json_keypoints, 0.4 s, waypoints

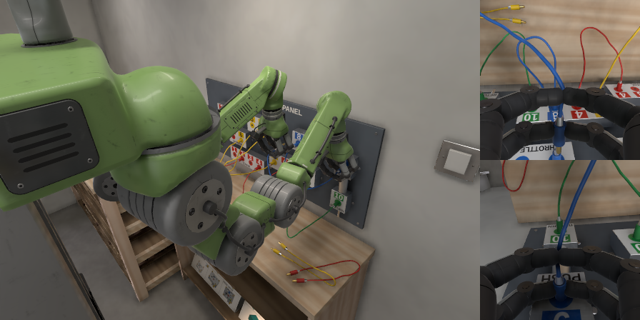R 656 -101 278, 24 -1 -97, 4 100 0, 0, tips 19 -7 129, 18 5 129, -18 10 132, -18 -11 131. L 561 79 328, 18 10 -98, 0 99 10, 0, tips 19 7 130, 18 -4 130, -18 -11 130, -18 11 130. Base. Camera -50 -495 805, 54 67 -51, 76 -65 -6
{"right": {"points": [627.0, -99.1, 394.3, 655.8, -110.5, 277.9, 656.6, -90.5, 277.9], "thumb": [18.8, -7.1, 129.2], "index": [18.4, 5.2, 129.0], "middle": [-18.4, 10.5, 131.7], "ring": [-18.4, -10.9, 131.3]}, "left": {"points": [540.1, 66.5, 445.0, 561.1, 88.9, 328.6, 561.2, 69.0, 326.5], "thumb": [18.8, 7.3, 130.5], "index": [18.4, -4.0, 129.8], "middle": [-18.4, -11.4, 129.6], "ring": [-18.4, 11.3, 129.7]}, "base": [0.0, 0.0, 0.000]}

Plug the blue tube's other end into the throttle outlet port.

{"right": {"points": [626.6, -98.7, 393.8, 656.2, -110.5, 277.7, 657.0, -90.5, 277.6], "thumb": [18.8, -5.7, 125.7], "index": [18.4, 0.7, 122.5], "middle": [-18.4, -0.5, 121.7], "ring": [-18.4, 0.2, 122.3]}, "left": {"points": [546.2, 62.6, 442.1, 566.0, 85.8, 325.7, 566.0, 65.8, 323.4], "thumb": [18.7, -2.7, 123.8], "index": [18.4, 10.4, 120.3], "middle": [-18.4, 2.6, 121.5], "ring": [-18.4, -2.7, 121.5]}, "base": [0.6, 0.0, 0.000]}
